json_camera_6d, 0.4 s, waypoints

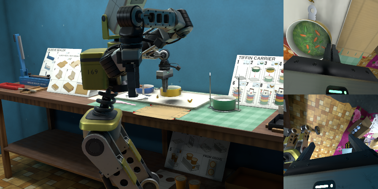R -22 -18 1068, 5 97 23, -8 24 -97, 110. L 139 -27 2121, 5 97 22, -59 21 -78, 4. Base. Camera 1349, -5 -97 -23
{"right": {"position": [-0.022, -0.018, 1.068], "rotation": [0.995, -0.030, -0.092, -0.082, 0.238, -0.968], "gripper": 0.110}, "left": {"position": [0.139, -0.027, 2.121], "rotation": [0.806, 0.095, -0.585, -0.591, 0.207, -0.780], "gripper": 0.004}, "base": [0.000, 0.000, 0.000]}

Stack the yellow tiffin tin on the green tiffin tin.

{"right": {"position": [-0.022, -0.018, 1.068], "rotation": [0.995, -0.030, -0.092, -0.082, 0.238, -0.968], "gripper": 0.110}, "left": {"position": [0.222, -0.122, 2.032], "rotation": [0.818, 0.094, -0.568, -0.573, 0.215, -0.790], "gripper": 0.000}, "base": [0.000, 0.000, 0.000]}
